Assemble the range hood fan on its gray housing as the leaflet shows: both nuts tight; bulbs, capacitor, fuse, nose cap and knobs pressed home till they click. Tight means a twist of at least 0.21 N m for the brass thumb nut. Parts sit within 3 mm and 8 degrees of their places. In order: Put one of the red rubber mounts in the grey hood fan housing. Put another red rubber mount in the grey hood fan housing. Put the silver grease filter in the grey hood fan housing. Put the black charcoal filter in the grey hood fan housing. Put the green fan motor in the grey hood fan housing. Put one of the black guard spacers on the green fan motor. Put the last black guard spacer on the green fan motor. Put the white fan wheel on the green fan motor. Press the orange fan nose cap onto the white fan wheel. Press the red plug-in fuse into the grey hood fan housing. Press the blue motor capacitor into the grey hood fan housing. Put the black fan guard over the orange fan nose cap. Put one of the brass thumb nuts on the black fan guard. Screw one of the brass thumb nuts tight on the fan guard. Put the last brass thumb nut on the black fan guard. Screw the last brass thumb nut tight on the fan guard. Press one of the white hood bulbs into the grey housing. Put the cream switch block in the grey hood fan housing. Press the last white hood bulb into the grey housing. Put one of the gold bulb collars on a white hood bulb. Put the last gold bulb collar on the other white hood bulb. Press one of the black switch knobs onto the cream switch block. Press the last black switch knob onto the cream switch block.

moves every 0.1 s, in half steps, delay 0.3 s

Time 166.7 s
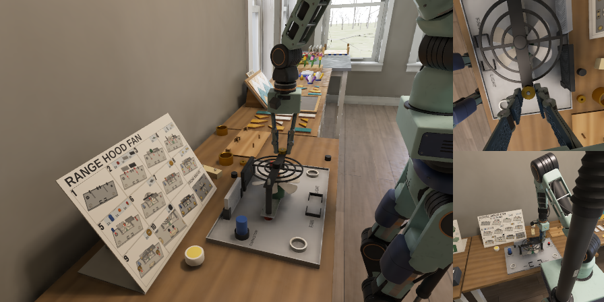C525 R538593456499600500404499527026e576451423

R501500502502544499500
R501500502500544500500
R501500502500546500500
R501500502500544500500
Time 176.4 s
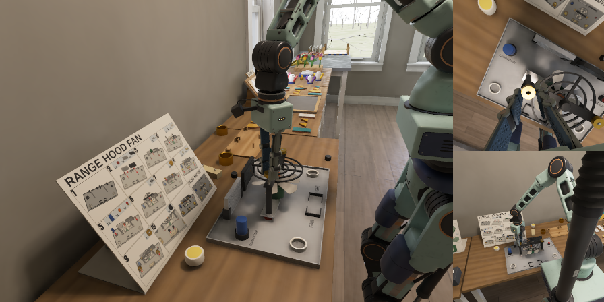C525 R522587412499600500461500592026e573456450

R500510500
R500510500
R500510500
R500510500
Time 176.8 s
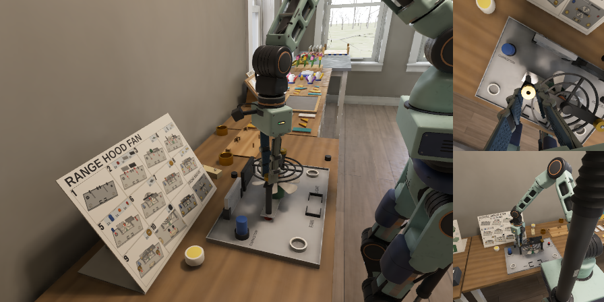C525 R522590412499600500461500592026e571458450

R501508502
R500500500
hold
hold
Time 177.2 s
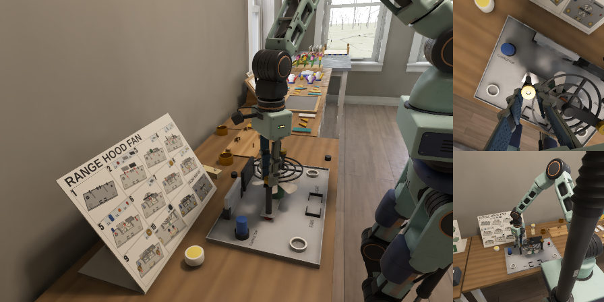C525 R522592412499600500461500592026e570458450

hold
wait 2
R501500502500544500500
R501500502500588500500
R500500500499606498500
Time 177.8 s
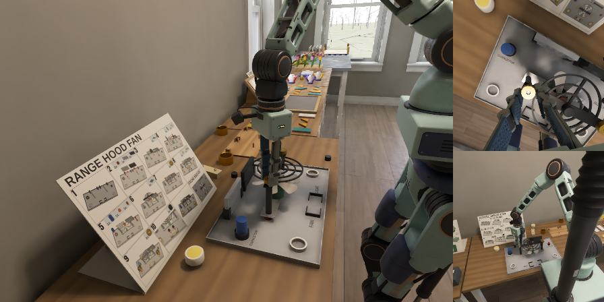C525 R522592412499600500461500592026e570458450

R500500500499608498500
R500500500500606500500
R500500500502606499500
R501500502502606499500
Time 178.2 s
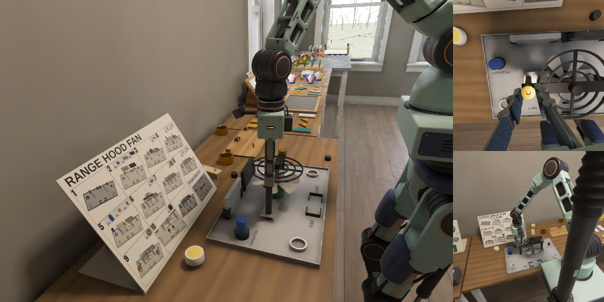C525 R522592411499600500523501597026e571456445

R501500502500606500500
R501500502502608499500
R501500502502606499500
R501500502502606499500
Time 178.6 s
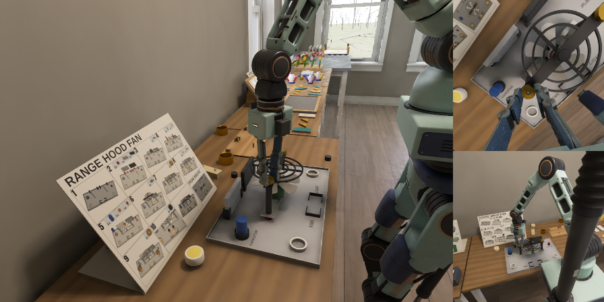C525 R522592411499600499586501552026e572454437

R501500502502606499500
R501500502502606499500e507498454
R501500502502606499500
R501500502500606500500
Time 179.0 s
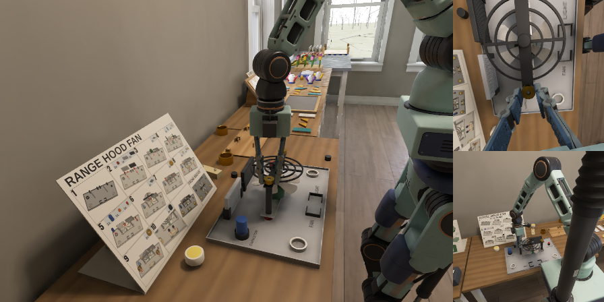C525 R522592411499600499597501474026e573453429

R501500502499606498500
R501500502499606498500
R501500502500606500500
R501500502500604500500
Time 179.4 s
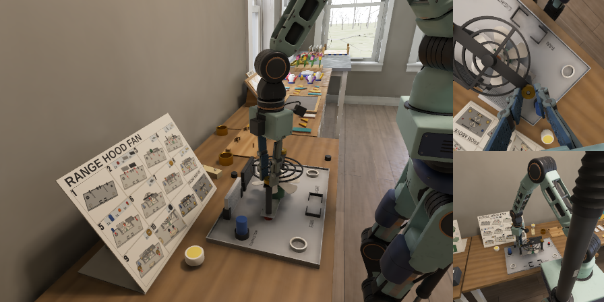C525 R522592411499600499548500413026e575452420

R501500502500604500500
R501500502500604500500
R501500502500604500500
R501500502500604500500
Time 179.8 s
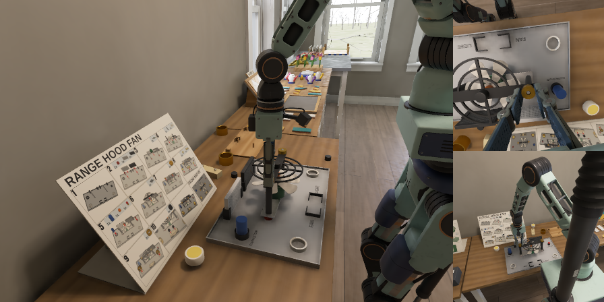C525 R522592411499600500471499404026e576453413

R501500502500606500500e507512454
R501500502500608500500
R503500501502608499500
R502500499502606499500
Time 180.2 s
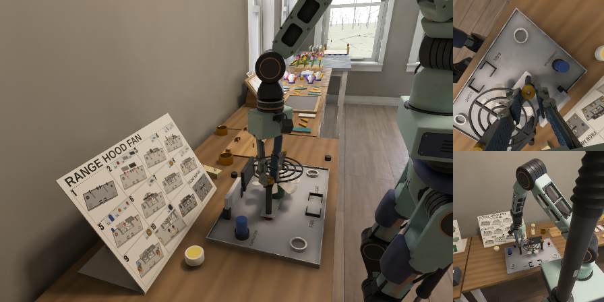C525 R522592411499600499412499453026e577454405

R500500500500604500500
R500500500500606500500
R500500500502608499500
R500500500502608499500
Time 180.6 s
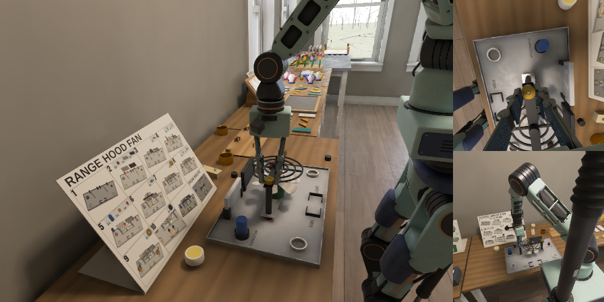C525 R522592411499600499405500531026e579457396

R500500500500606500500
R500500500500606500500
R500500500500598500500
R500500500500560500500
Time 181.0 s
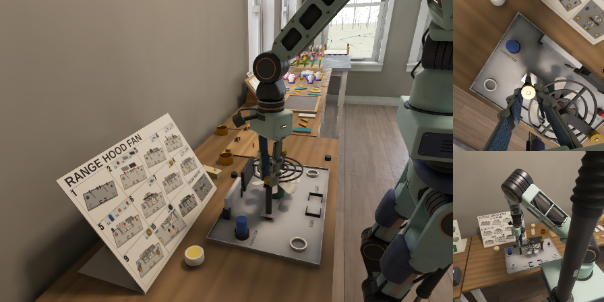C525 R522592411499600500457500590026e580461387

R500500500500524500500
hold
hold
R500500500500500500510
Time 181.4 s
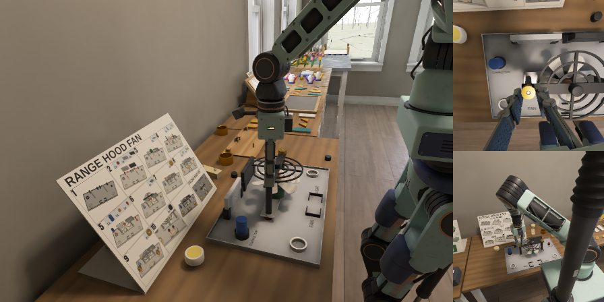C525 R522592411499600500513500599026e581465381

hold
hold
hold
R500500500500492500500
